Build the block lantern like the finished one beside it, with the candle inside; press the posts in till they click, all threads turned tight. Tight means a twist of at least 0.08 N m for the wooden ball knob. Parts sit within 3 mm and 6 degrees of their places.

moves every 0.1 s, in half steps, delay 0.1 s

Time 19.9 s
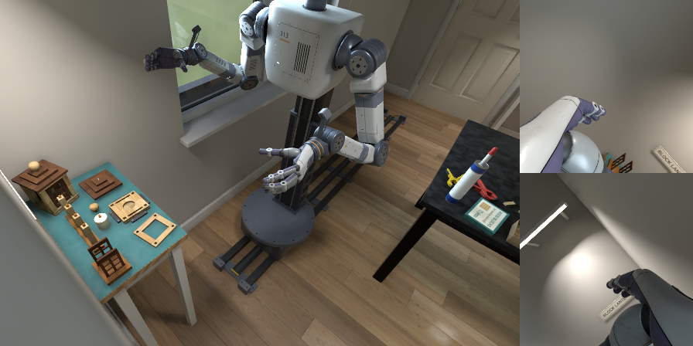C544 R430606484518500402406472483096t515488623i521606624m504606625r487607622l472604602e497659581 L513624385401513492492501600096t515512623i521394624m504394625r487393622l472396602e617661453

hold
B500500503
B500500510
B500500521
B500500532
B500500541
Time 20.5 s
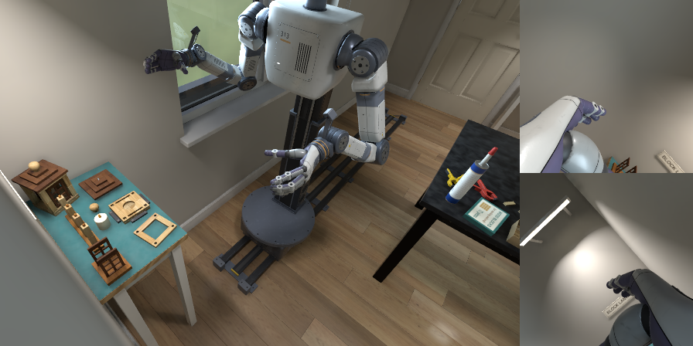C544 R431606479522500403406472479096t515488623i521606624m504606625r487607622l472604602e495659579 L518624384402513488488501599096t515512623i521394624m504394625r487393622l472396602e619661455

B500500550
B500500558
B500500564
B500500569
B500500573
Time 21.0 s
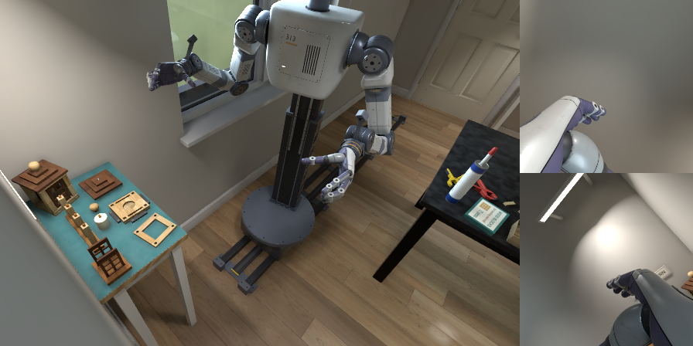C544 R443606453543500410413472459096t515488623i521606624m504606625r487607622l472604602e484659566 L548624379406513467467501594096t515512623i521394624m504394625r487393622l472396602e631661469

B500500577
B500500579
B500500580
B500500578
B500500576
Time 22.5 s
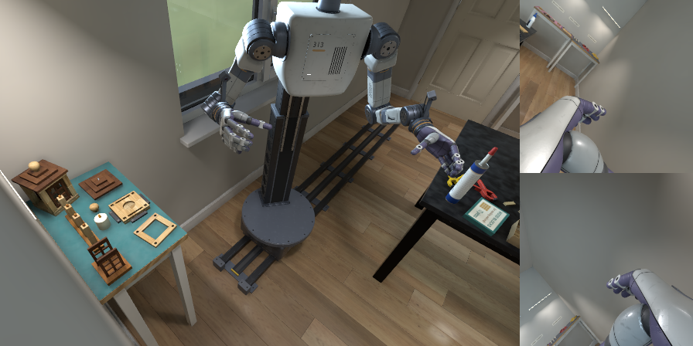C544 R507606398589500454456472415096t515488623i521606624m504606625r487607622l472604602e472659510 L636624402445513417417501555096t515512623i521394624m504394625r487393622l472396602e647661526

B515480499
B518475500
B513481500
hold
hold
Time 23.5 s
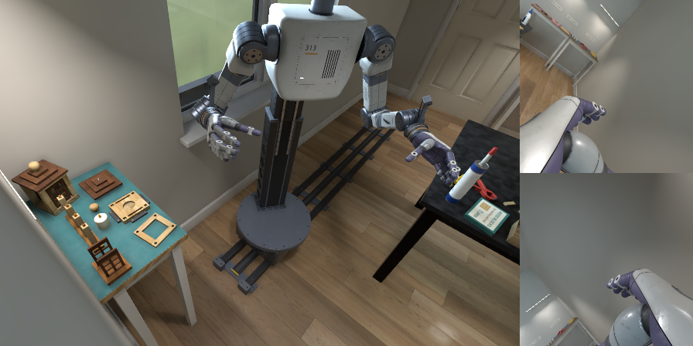C544 R499606390589500453455472415096t515488623i521606624m504606625r487607622l472604602e464659502 L628624394445514418417501556096t515512623i521394624m504394625r487393622l472396602e640661518

hold
hold
hold
hold
hold
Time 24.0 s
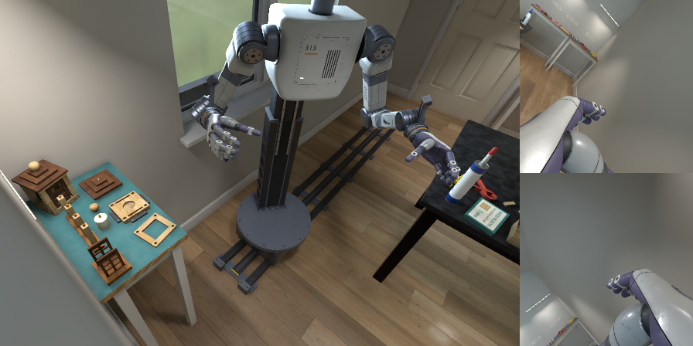C544 R499606390589500453455472415096t515488623i521606624m504606625r487607622l472604602e464659502 L628624394445513417417501556096t515512623i521394624m504394625r487393622l472396602e640661518

Ri501500500r500495501
Rm501500500r500472499l501485506
Ri502500500m502500500r501440477l505454502
Rr502441452l507437478
Rr505466447l506453454
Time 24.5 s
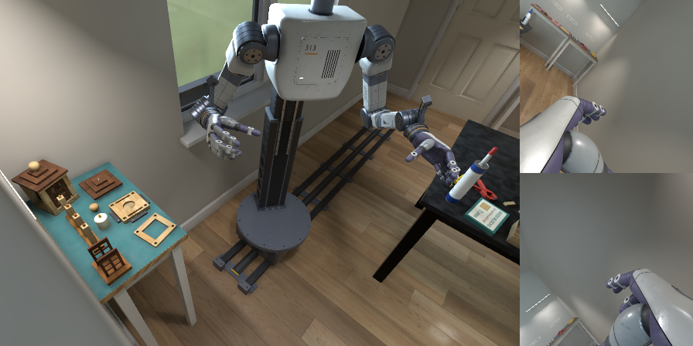C544 R499606390589500453455472415096t515488623i523605624m505606625r485559611l473572609e464659502 L628624394445513417417501556096t515512623i521394624m504394625r487393622l472396602e640661518

Rr503492468l504481457
Rr500500492l500500479
Rr500500498l500502495
R499502499501500501500r499500498l501500497
R492516491502502511500
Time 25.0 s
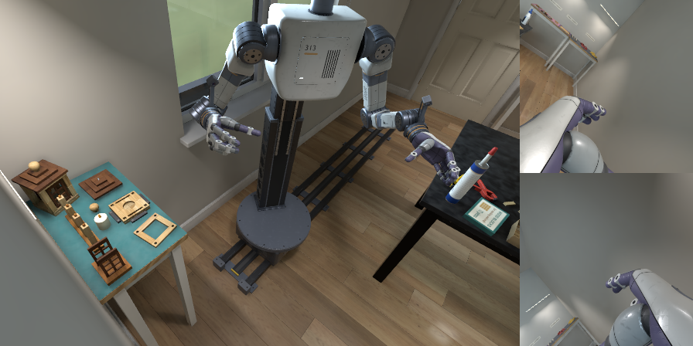C544 R499606390589500453455472415096t515488623i523606624m506606625r490540568l478539562e464659502 L628624394445513417417501556096t515512623i521394624m504394625r487393622l472396602e640661518

R474542478508508530500e485496489
R445574461516512553500e474492480
R406604447525518575500e460486471
R360624444534524594500e446478465
R311628453545530603500e440472460
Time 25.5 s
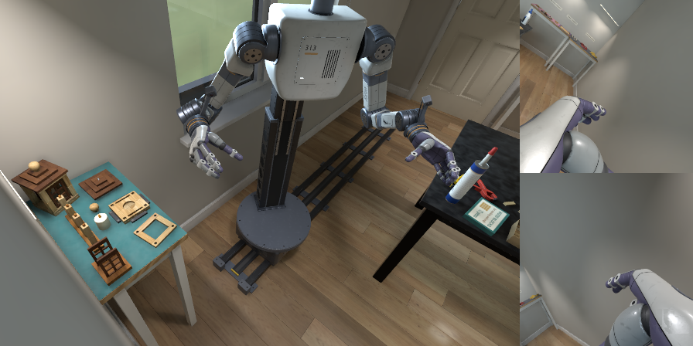C544 R485624381575541448461465415096t515488623i523606624m506606625r490540567l479539559e459657499 L628624394445513417417501556096t515512623i521394624m504394625r487393622l472396602e640661518

R270612476554534605500e437466454
R243584506563538599500e437462454
R238550538567540588500e441460456
R256516562565542571500e447458459
R297494574558540555500e456462467
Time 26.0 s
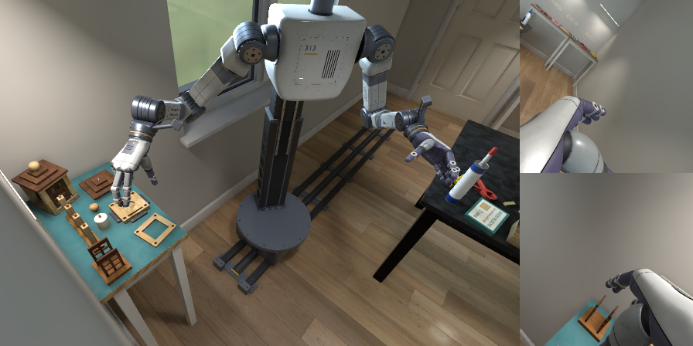C544 R423649381501597475461477411096t515488623i523606624m506606625r490540567l479539559e444648488 L628624394445513418417501556096t515512623i521394624m504394625r487393622l472396602e640661518

R346480572548534541500e466468474
R398480557534524526500e475476482
R447486534518514514500e486486491
R480494513
R497498503503502503500
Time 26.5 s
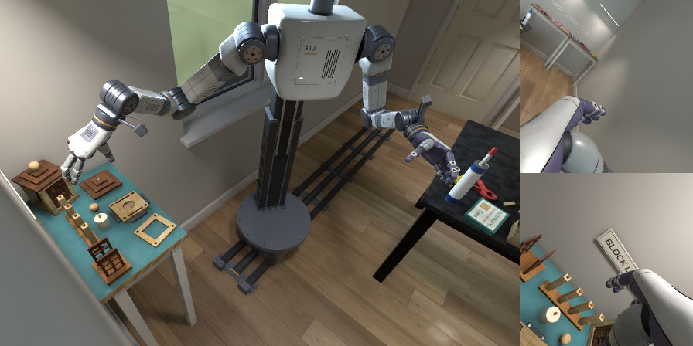C544 R393645396474596507446491416096t515488623i523606624m506606625r490540567l479539559e436641482 L628624394445513418417501556096t515512623i521394624m504394625r487393622l472396602e640661518

hold
R501500499500500500500
R501502499t500503501i500496501m500496500
R499514496499490501500t500512501i500485501m500488500
R496528493498476504500m500488500
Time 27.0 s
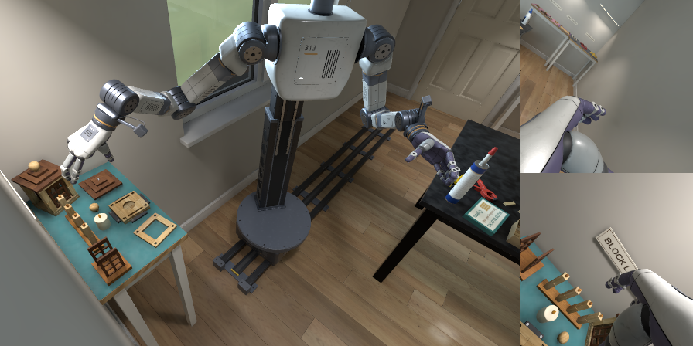C544 R393645396474596507446491416096t515489623i523603625m506604625r490540567l479539559e436641482 L628624394445513417417501556096t515512623i521394624m504394625r487393622l472396602e640661518

R493540493500466506500t500513500i501489500m500488500
R492542491498464507500t500511500i501490500m500488500
R492544488498462507500t500506500i500495500m500489500
R492544488498464507500t500507500i500496500m500495500
R492544488498462507500t500504500
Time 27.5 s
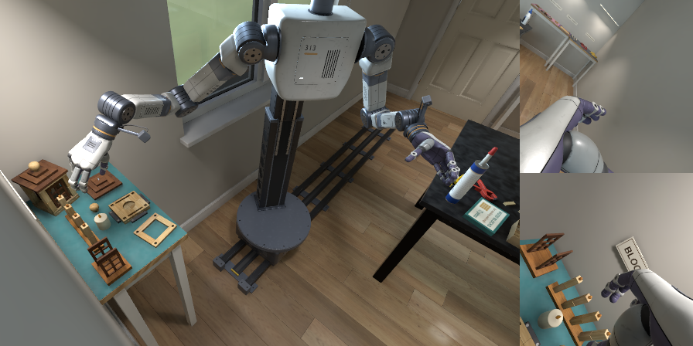C544 R391655393468595498473489404062t515507624i524585626m506584625r490540567l479539559e438642488 L628624394445513418417501556096t515512623i521394624m504394625r487393622l472396602e640661518

R492544488498462507500t500513499i500494499m500496499r500501498l500501499
R492544491498462507500t500502500i500499500m500498500r500501499l500501500
R492544491498462507500t500499500
R491544490500462506500i500502500r500500501l500500501
R492542488500464506500
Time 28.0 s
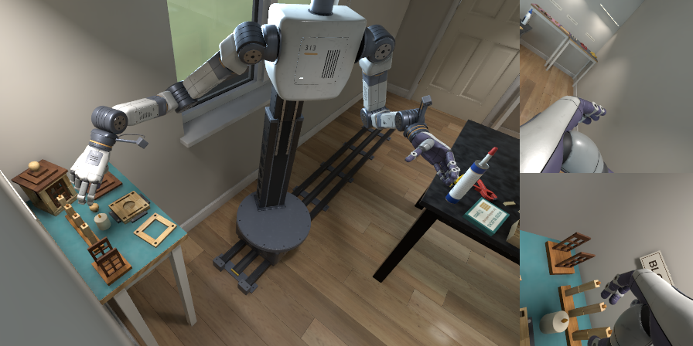C544 R389666390465593486506487401055t515512624i524583625m506582625r490540566l479540559e436641492 L628624394445513418417501556096t515512623i521394624m504394625r487393622l472396602e640661518

R493540493500472506500
R496538496498484504500
R497524497499492501500
hold
hold
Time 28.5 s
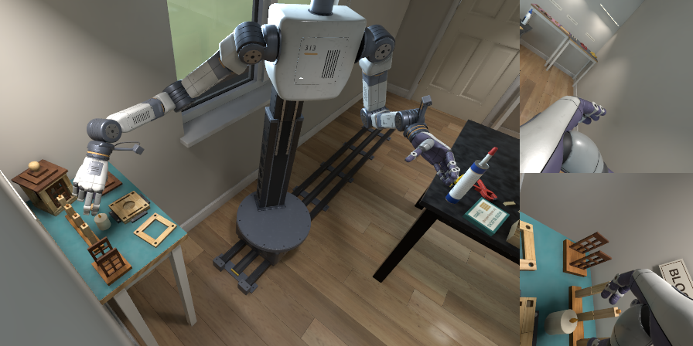C544 R387675388465591479523487404056t515511624i524583625m506582625r490540566l478539560e435639492 L628624394445513417417501556096t515512623i521394624m504394625r487393622l472396602e640661518

hold
R503520500
R504540502
R504556502
R500558500
R500562500
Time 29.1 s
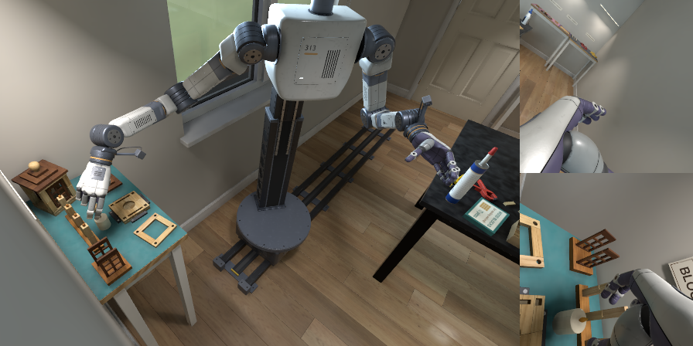C544 R388681388465591479523487404056t515511624i524583625m506582625r490540566l478539560e437641491 L628624394445513417417501556096t515512623i521394624m504394625r487393622l472396602e640661518

R500560500
R500550500
R500536500
R501520499500500503500
hold
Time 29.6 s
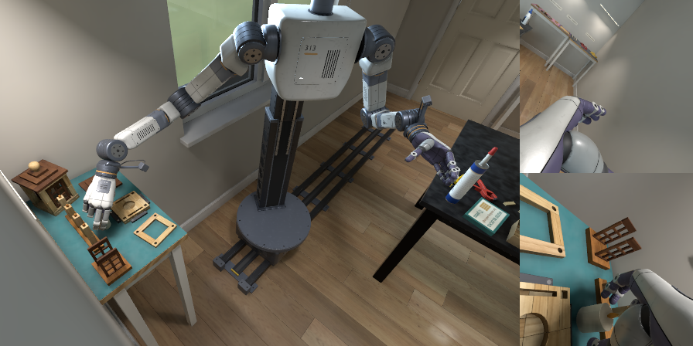C544 R388694388465591479523487404056t515511624i524583625m506582625r490540566l478539560e440644489 L628624394445513417417501556096t515512623i521394624m504394625r487393622l472396602e640661518

hold
hold
R499498501t500506500i500494500m501495500
R497498503500500497500
Rm500495500
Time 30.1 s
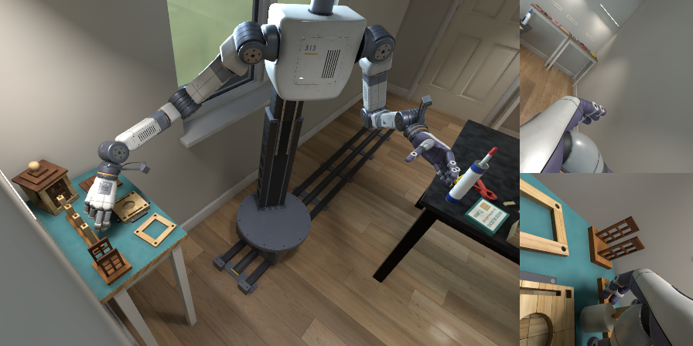C544 R388695388464591479523487404051t515514624i524580625m506580625r490540566l478539560e440645489 L628624394445513417417501556096t515512623i521394624m504394625r487393622l472396602e640661518

Rt500504500i500495500m500495500
Rt500504500m500495500
Ri500496500m500495500
Rt500504500i500496500m500495500
Rt500504500i500496500m500495500
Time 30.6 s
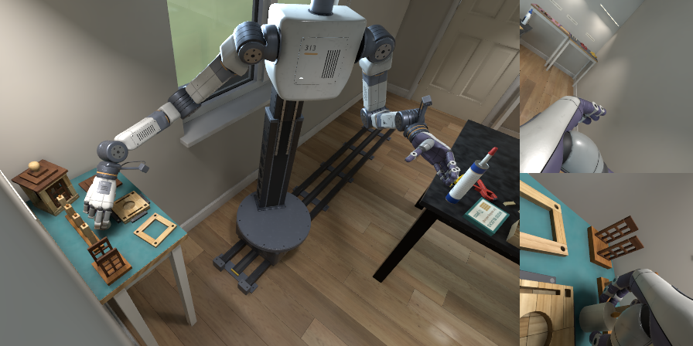C544 R388695388465591479523487404038t515520624i524573625m506572625r490540566l478539560e440645489 L628624394445513417417501556096t515512623i521394624m504394625r487393622l472396602e640661518

Rt500504500i500496500m500495500
R500498500t500499500i500496500m500500499
Rt500502499i500501500m500498499
R500496500t500510498i499498499m500495498r500500498l501500499
R500482500500502500500t501519496i499495499m500492498r500500497l501500497
R500464500t501520495i499492498m499491497
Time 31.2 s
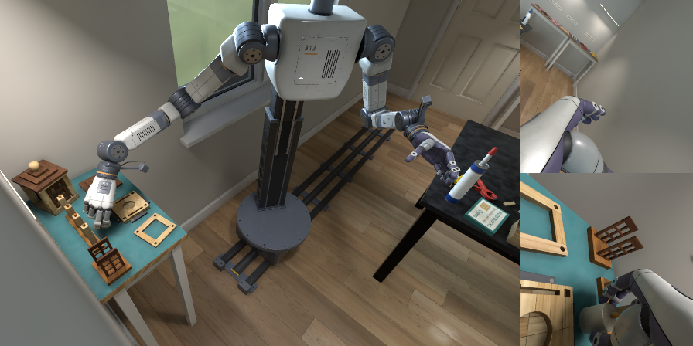C544 R388695388465592479523487404034t515521624i524570625m507570625r490540566l479539560e440644489 L628624394445513417417501556096t515512623i521394624m504394625r487393622l472396602e640661518

R504450504499504501500i499491498m499490497r500500497l501500497
R511446512500508500500r500500497
R526462528500518500500t501518496i499490498m500489497l500500498
R539480546500526500500r500500497l500500498
R551494562500532500500t501520495i499490498l500500498
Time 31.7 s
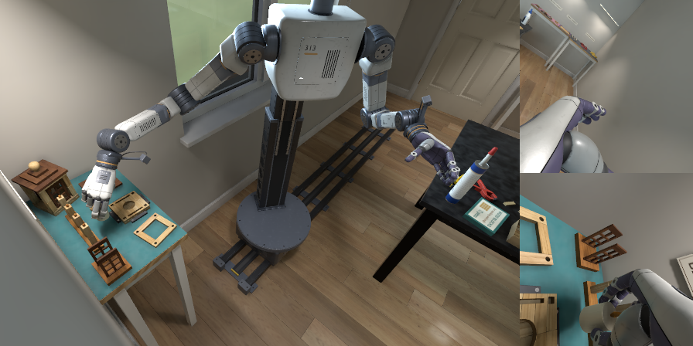C544 R390684391464591482517487402031t515523624i524570625m506569625r490540561l479540555e440644494 L628624394445513417417501556096t515512623i521394624m504394625r487393622l472396602e640661518

R553498565500534500500r500501497l500501498
R545506556500532500500l500501498
R535514541500526500500
R519524524t501521494r500501498l500501498
R511532512
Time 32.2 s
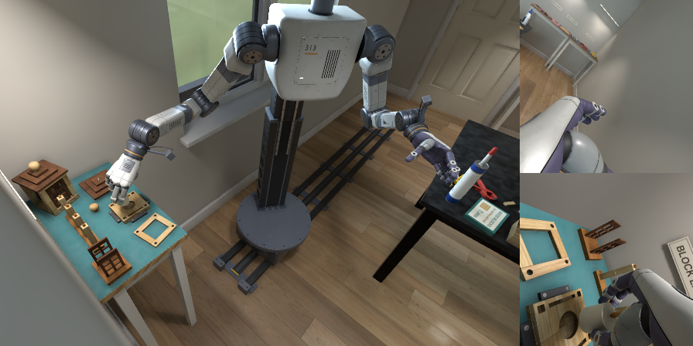C544 R401684405460591491491487401031t515523624i524569625m506569625r490541558l478541552e456653506 L628624394445513417417501555096t515512623i521394624m504394625r487393622l472396602e640661518

R504522504
R501510501r499501499
hold
hold
hold
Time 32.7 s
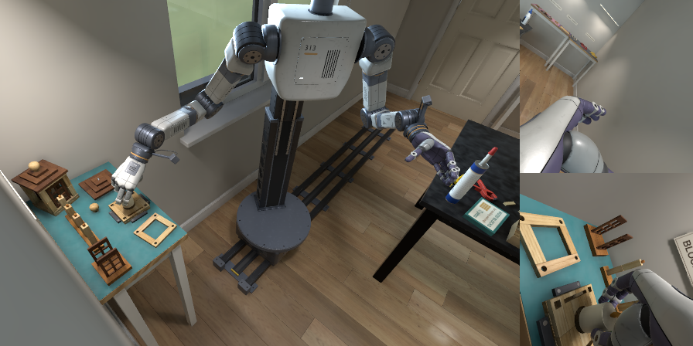C544 R402688407460591492489487401031t515523624i524569625m506569625r490542556l478542551e459655507 L628624394445513417417501556096t515512623i521394624m504394625r487393622l472396602e640661518

R499504499500500494500e499502493
R499506499502500490500
R499506499
R499504499
R499506499
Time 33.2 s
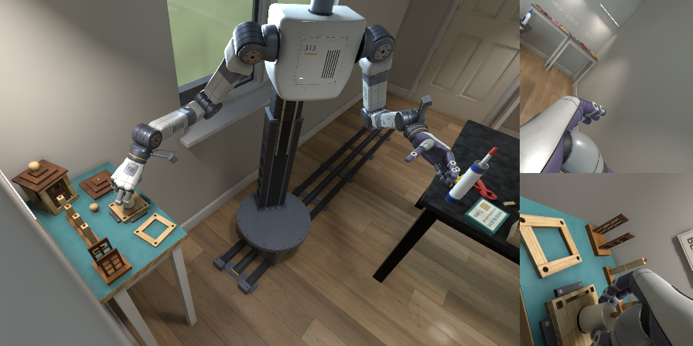C544 R402690407464593493489488401031t515523624i524569625m506569625r490542556l478542551e458654506 L628624394445513417417501556096t515512623i521394624m504394625r487393622l472396602e640661518

R500506500
R500506500
R500508500
R500510500
R500512500
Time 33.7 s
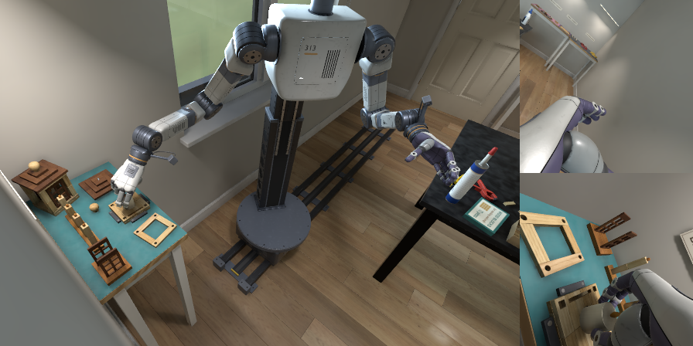C544 R402691407464593493488488401031t515523624i524569625m506569625r490542556l478542551e459655506 L628624394445513417417501556096t515512623i521394624m504394625r487393622l472396602e640661518

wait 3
Rt501510498i499495499m500494498
Rt500499500i500499500m500499500
Rt500498500i500502500m500502500
Rt500497500i500505500m500505500
Rt500493500i500510500m500511500r500499502l500499501
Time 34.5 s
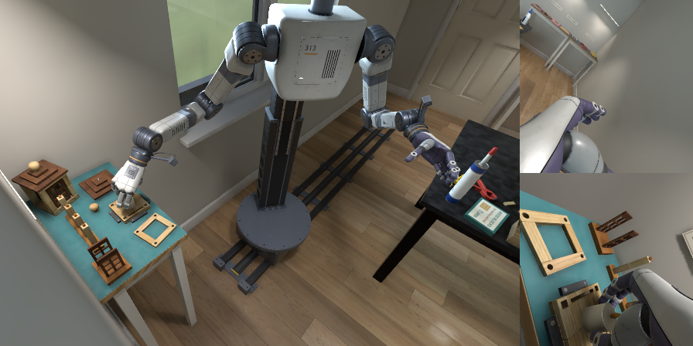C544 R402693407464593493489488401035t515520624i524571625m506570626r490542556l478542551e459655506 L628624394445513417417501556096t515512623i521394624m504394625r487393622l472396602e640661518

Rt500492500r500499506l501497503
Rt500495500i500505500m500505500r500500505l501498505
Rt500499500i500501500r500499503
R500490500r500500502l500500502
R500474500r500500502l500500502
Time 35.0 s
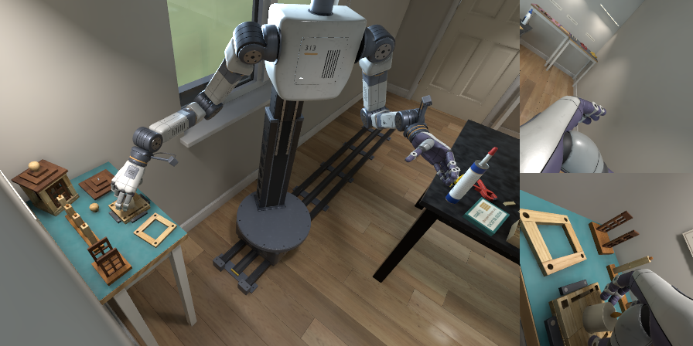C544 R402693407464593493489488401051t515514624i524579625m506580626r490541561l479539556e459655506 L628624394445513417417501556096t515512623i521394624m504394625r487393622l472396602e640661518

R500458500501502499500r500500502
R500450500r500500502l501500502
R500436500501506501500r500500502
R500420497503510506500r500500502l501500502
R496412487505516509500
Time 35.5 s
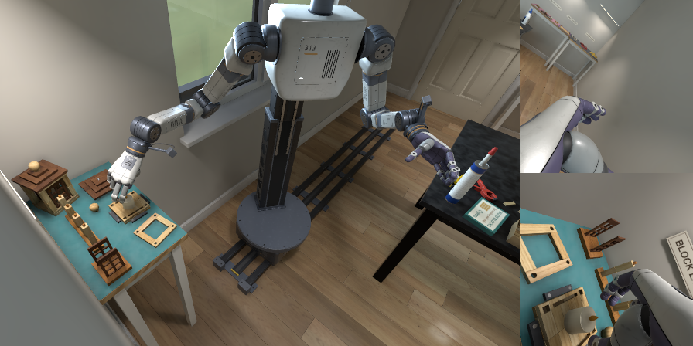C544 R402680407463593495486489402050t515514624i524579625m506580626r490541564l479539558e456653506 L628624394445513417417501556096t515512623i521394624m504394625r487393622l472396602e640661518

R493422471507520510500l500500501
R487448450508524512500
R479472430511528515500
R473490414512530516500
R469498406512532516500
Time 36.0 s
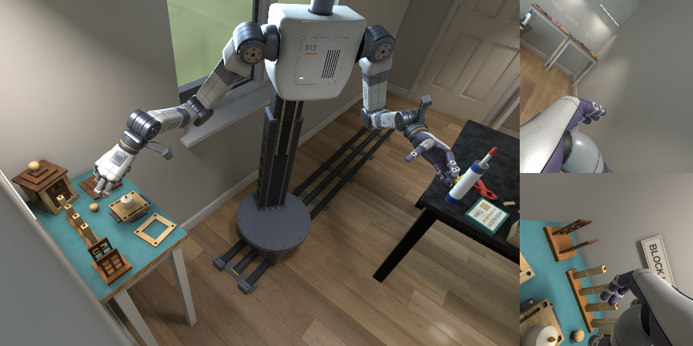C544 R399666396454588509467493406050t515514624i524579625m506580626r490541565l479539559e451653491 L628624394445513417417501555096t515512623i521394624m504394625r487393622l472396602e640661518

R469500404512532516500
R471502405510532517500
R472502409510530517500
R476504420509528516500
R482510441507520510500
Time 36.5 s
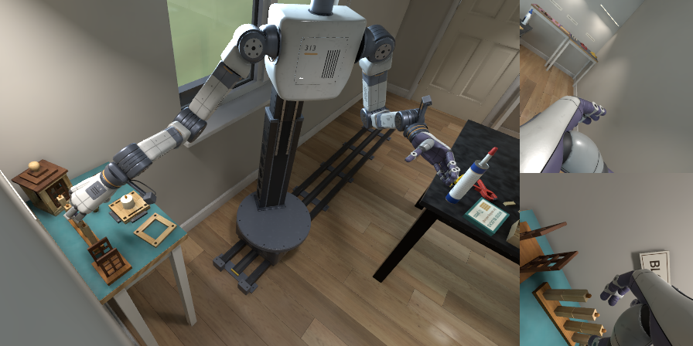C544 R391666374448579532443496418050t515514624i524579625m506580626r490541565l479539559e449648459 L628624394445513417417501555096t515512623i521394624m504394625r487393622l472396602e640661518

R490520466503510506500
R495520486
hold
R500504500
hold
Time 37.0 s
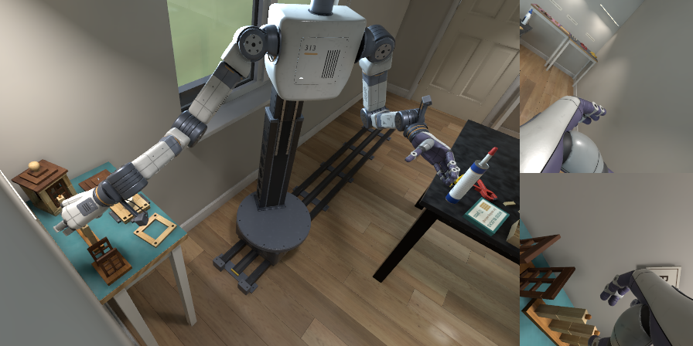C544 R389669368447577537438495422050t515514624i524579625m506580626r490541565l479539559e451644448 L628624394445513417417501556096t515512623i521394624m504394625r487393622l472396602e640661518

hold
R501516501t500506500i500494500m500494500
R501530501t500510500i500490500
R501542501501500501500t500505500i500495500m500494500
R500544500t500504500i500495500m500494500
